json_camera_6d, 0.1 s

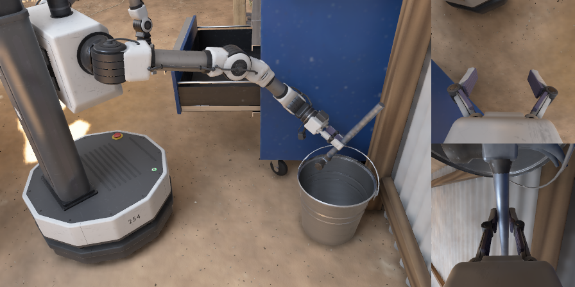R 441 -2 1350, 71 67 -21, 61 -44 66, 21. L -325 -334 1794, 0 91 41, -75 -27 60, 96. Camera 1237, -7 -79 -61
{"right": {"position": [0.441, -0.002, 1.350], "rotation": [-0.357, 0.596, 0.719, 0.607, -0.437, 0.664], "gripper": 0.021}, "left": {"position": [-0.325, -0.334, 1.794], "rotation": [-0.656, 0.315, -0.686, -0.754, -0.269, 0.599], "gripper": 0.096}}

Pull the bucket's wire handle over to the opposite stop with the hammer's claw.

{"right": {"position": [0.437, 0.011, 1.356], "rotation": [-0.353, 0.597, 0.720, 0.599, -0.447, 0.664], "gripper": 0.000}, "left": {"position": [-0.325, -0.334, 1.794], "rotation": [-0.657, 0.315, -0.685, -0.754, -0.268, 0.600], "gripper": 0.096}}
